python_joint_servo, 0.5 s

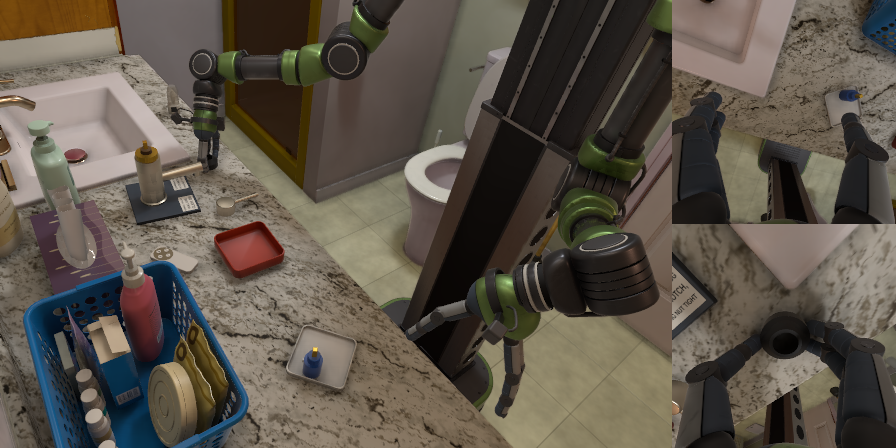R joints 49 19 58 38 -86 74, 441 -539 16, -2 -2 -100, -63 -78 3, 45, tips 0 -31 144, 12 32 146, -12 30 146. L joints 26 -5 118 49 -100 87, 478 299 215, 34 0 -94, 24 -97 9, 126, tips 0 75 145, 12 -74 147, -12 -74 147. Torso joints 831. Base. Camera 885 431 776, -52 -53 -67, -78 61 13
right.servo_j([0.858, 0.339, 1.016, 0.661, -1.508, 1.296])
right.gripper.move(0.045)
right.move_thumb(0.000, -0.031, 0.144)
right.move_index(0.012, 0.032, 0.146)
right.move_middle(-0.012, 0.030, 0.146)
left.servo_j([0.454, -0.079, 2.063, 0.855, -1.741, 1.514])
left.gripper.move(0.126)
left.move_thumb(0.000, 0.075, 0.145)
left.move_index(0.012, -0.074, 0.147)
left.move_middle(-0.012, -0.074, 0.147)
torso.move(0.831)
base.move(0.000, 0.000, 0.000)

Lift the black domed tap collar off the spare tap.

right.servo_j([0.856, 0.303, 1.160, 0.665, -1.567, 1.398])
right.gripper.move(0.061)
right.move_thumb(0.000, -0.040, 0.145)
right.move_index(0.012, 0.039, 0.146)
right.move_middle(-0.012, 0.039, 0.146)
left.servo_j([0.455, -0.080, 2.065, 0.856, -1.741, 1.513])
